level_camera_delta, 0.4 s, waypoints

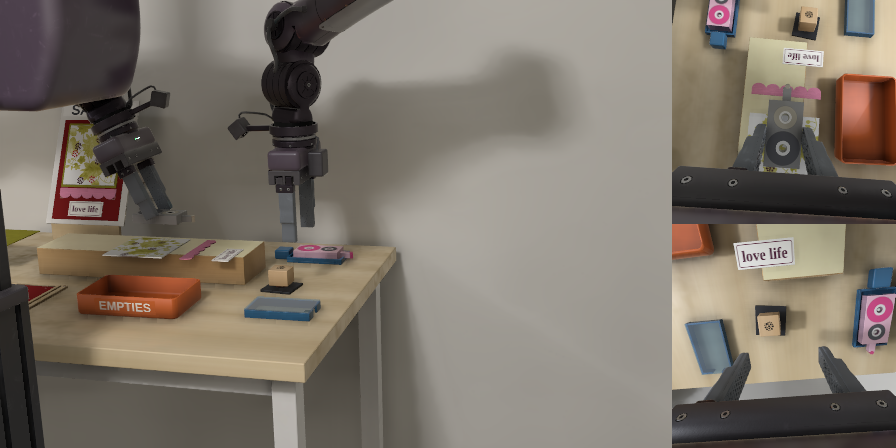R -65 331 1331, 1 100 1, 26 -1 96, 76. L -287 313 1405, 41 91 -11, -27 0 -96, 39. Base. Camera 1223, -1 24 97, 100 3 0

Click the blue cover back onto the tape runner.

R484507409499500501500 L500500500500501499496 B500500500
